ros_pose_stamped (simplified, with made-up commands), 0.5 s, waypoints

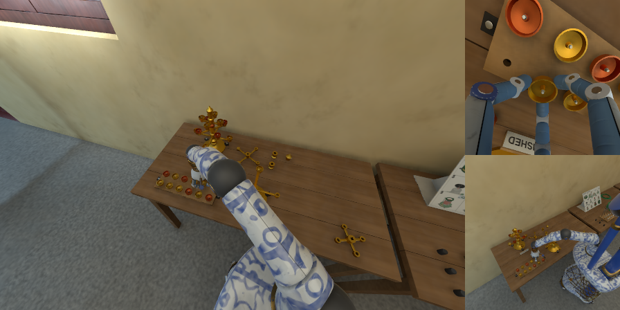R 337 524 45, 0 -1 -100, -15 99 -1, 32, tips 0 -24 147, 20 13 147, -21 12 146. Base. Camera 9 186 829, 57 28 -78, 44 -90 0
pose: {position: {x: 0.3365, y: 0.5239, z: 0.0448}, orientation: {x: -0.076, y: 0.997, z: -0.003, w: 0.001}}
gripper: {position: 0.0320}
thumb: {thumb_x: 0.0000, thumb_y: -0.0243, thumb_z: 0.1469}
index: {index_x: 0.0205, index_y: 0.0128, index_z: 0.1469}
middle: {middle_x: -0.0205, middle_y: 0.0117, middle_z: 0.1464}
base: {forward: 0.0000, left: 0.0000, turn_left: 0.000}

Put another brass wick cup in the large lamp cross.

pose: {position: {x: 0.3237, y: 0.4469, z: 0.1103}, orientation: {x: -0.139, y: 0.990, z: -0.004, w: 0.004}}
gripper: {position: 0.0170}
thumb: {thumb_x: 0.0000, thumb_y: -0.0133, thumb_z: 0.1419}
index: {index_x: 0.0065, index_y: 0.0027, index_z: 0.1399}
middle: {middle_x: -0.0075, middle_y: 0.0047, middle_z: 0.1403}
base: {forward: 0.0001, left: 0.0001, turn_left: 0.000}
